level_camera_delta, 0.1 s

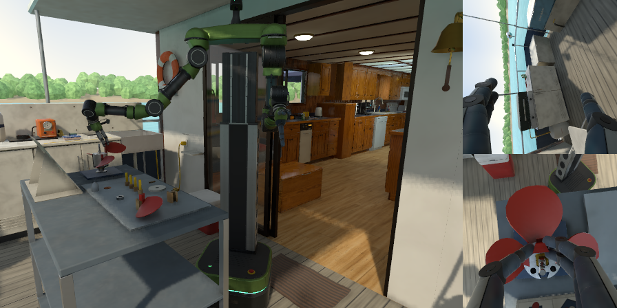R -758 271 1660, 29 94 21, 63 -2 -77, 13, tips 0 -16 145, 12 13 146, -12 14 146. L 225 125 1182, -1 37 -93, 1 93 37, 126, tips 0 75 145, 12 -74 147, -12 -74 147. Base. Camera 456, 0 20 98, 100 0 0

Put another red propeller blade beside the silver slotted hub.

R499507500500500500488t500511496i500492497m500490496 L500500500500500500500i500500500m500500500 B500500500
